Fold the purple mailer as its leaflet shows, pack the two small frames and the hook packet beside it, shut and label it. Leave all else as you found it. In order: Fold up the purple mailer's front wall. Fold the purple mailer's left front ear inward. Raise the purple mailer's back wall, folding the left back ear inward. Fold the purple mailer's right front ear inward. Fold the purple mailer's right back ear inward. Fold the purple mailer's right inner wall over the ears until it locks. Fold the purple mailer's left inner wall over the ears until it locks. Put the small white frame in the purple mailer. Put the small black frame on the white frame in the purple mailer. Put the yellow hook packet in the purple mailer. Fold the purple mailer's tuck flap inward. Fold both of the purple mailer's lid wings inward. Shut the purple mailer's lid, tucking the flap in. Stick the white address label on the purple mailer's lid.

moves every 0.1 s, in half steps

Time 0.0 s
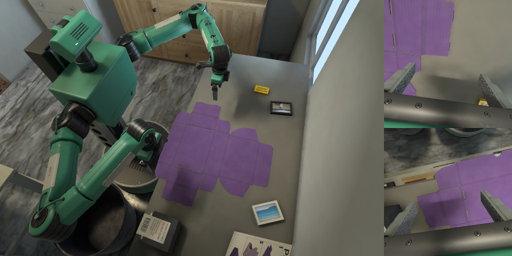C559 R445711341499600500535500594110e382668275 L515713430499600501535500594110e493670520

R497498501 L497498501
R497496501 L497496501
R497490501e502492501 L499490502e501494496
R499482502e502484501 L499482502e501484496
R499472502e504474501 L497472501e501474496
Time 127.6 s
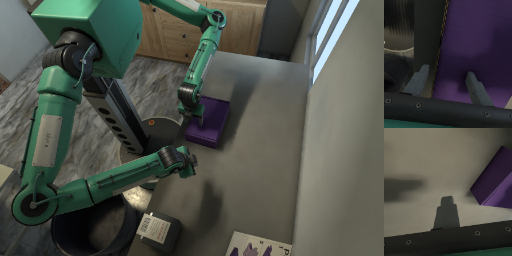C559 R483718335532591526472483595000e387638282 L482728394502600499594498467065e511657482

R443494460467484484500
R443494460467484484513
R443492460467484484500
R444492458467484484500
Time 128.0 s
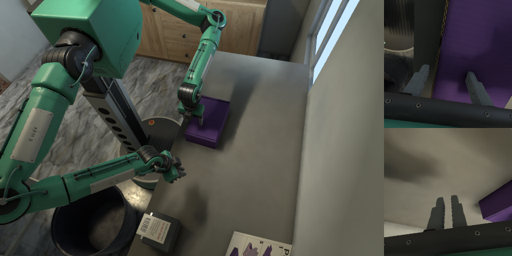C559 R472717327540591510462506592013e379622280 L482728394502600499594498467065e511658482

R444492458467484484500
R443492460467484484500
R443492461467482484500
R443492460467482484503
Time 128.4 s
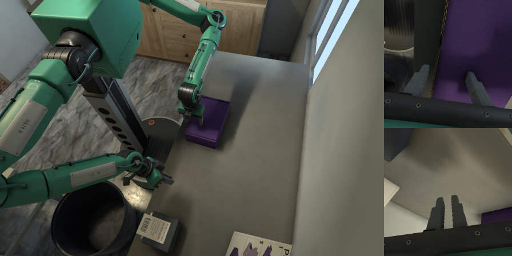C559 R459715317552585493453535581013e376606280 L482728394502600499594498467065e511658482

R443490460467484484500
R445490460465484483503
R445488460465482483500
R445488460467482484503
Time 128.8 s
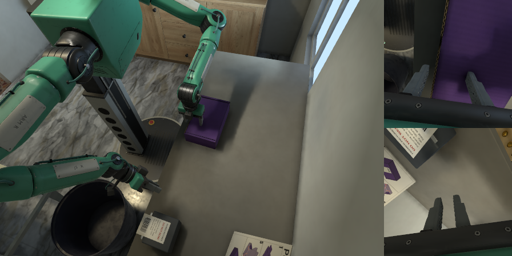C559 R448714310561577482450556566019e374597281 L482728394502600499594498467065e511658482

R445488462467482484500
R445488462468484482503
R444488464468484482500
R444488464467484484503
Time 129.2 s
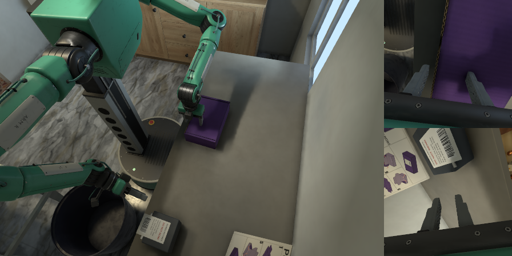C559 R435711300574562473451577542025e374593282 L482728394502600499594498467065e511658482

R443488461467484484500
R443490461469484484500
R442494457475488486500
R446498452482492490500
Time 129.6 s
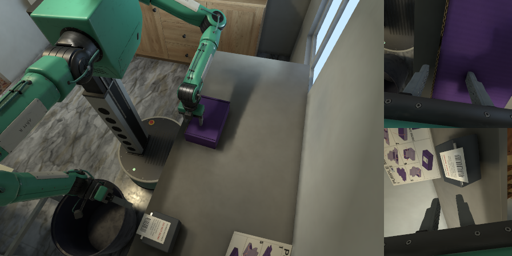C559 R425709293583548471456587521028e374595282 L482728394502600499594498467065e511657482

R462504453491496495500
R482508463496498499503
R496508480
R502504492
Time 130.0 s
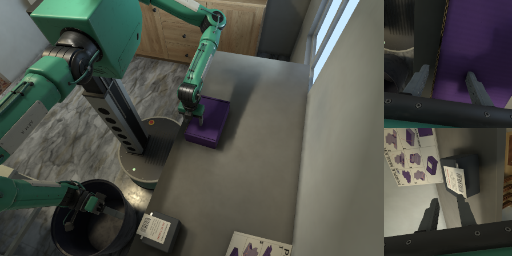C559 R418710284585544471459590514031e374596281 L482728394502600499594498467065e511657483

hold
hold
hold
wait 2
R499506502497500495500 L497494503
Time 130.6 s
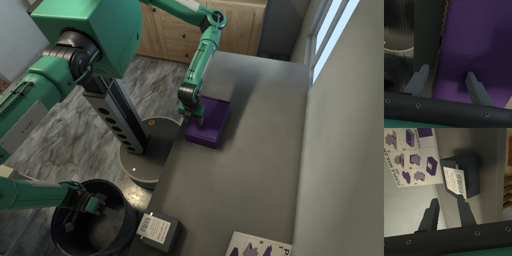C559 R419711283585544471458590514031e374596281 L482728394502600499594498467065e511657482

R501518503495500488500 L500474506
R503532505493500477500 L511444512e518468510
R505542506490502470500 L523422522500500500493e527452521
R513550506488502465500 L543424536499502497500
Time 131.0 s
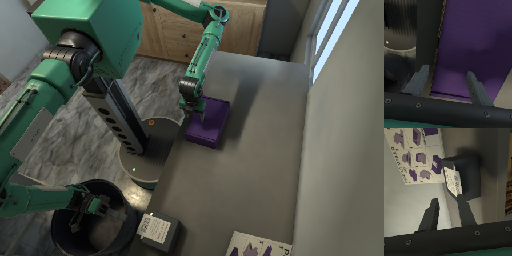C559 R419717284590530469472595510031e373611280 L485719396501600500594499467064e514652485

R523550501488502465500 L561438552501502498475
R535540494490500472500 L579454564
R545528489493502481500 L585468570500500500482
R546516487497502491500 L586476573499500497500
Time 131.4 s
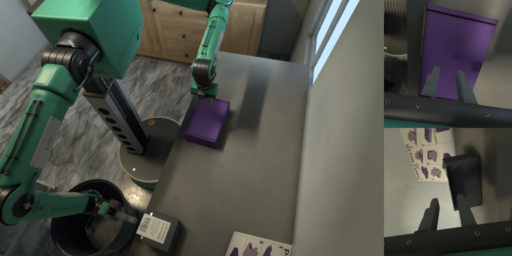C559 R425725283594510467491600503031e374631282 L498709406501600500594499466029e518643500

R539506489 L585480570499502497479
R525500493 L573482560
R511500497 L560484550
L536490532501500498500
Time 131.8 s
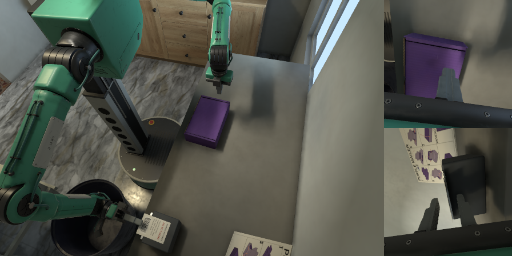C559 R433727280594507467494600503031e375633282 L516705421502600499594498465000e519639515

R499498502 L518494516
R499498502
hold
R497498501500500500469 L497500503
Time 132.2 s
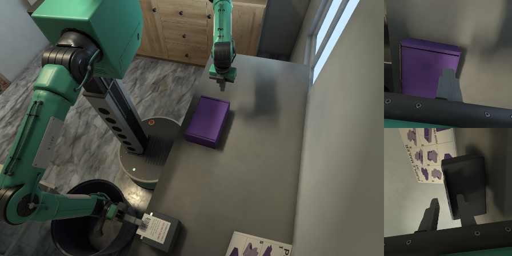C559 R433727280594507467493600503031e375633282 L519704422503600499594497465000e519638516

hold
hold
hold
hold
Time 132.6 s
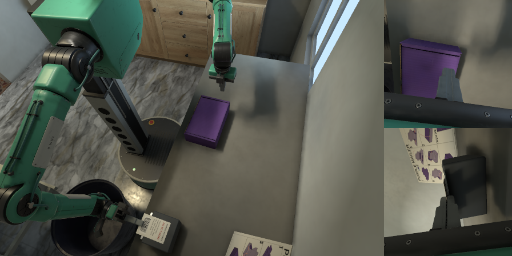C559 R433727280594507467494600502000e375632282 L518704423503600499594497465000e519638516

R494498505
R487492507
R471476514
R452460521
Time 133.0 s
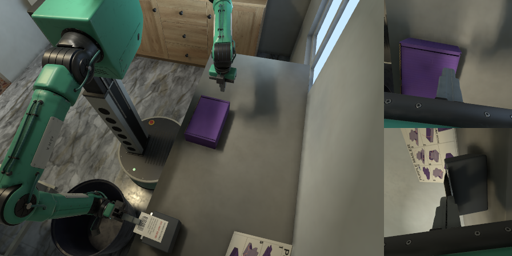C559 R430725281594507467493600503000e374630282 L519705422503600499594497465000e519638516

R445440529
R447430542
R466434563
R490446581
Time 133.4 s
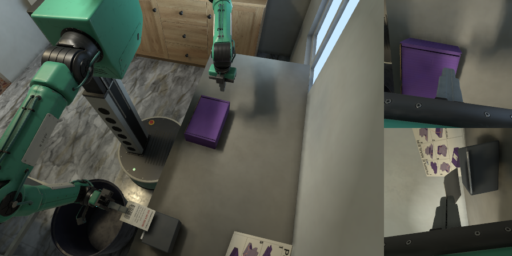C559 R420711292594508466493600503000e373620281 L518704423503600499594497465000e519638516

R520462592
R541478596
R555490599
R560496598
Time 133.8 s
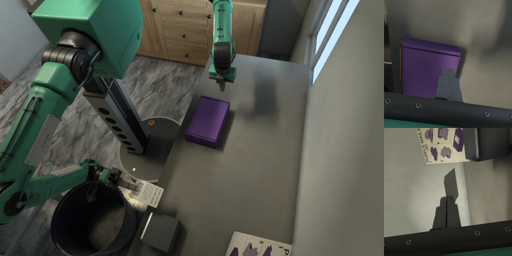C559 R428707309594508466493600503000e373624281 L518704423503600499594497465000e519638516

R560498598e514566509
R559498600
R562496599
R560498598498500499500
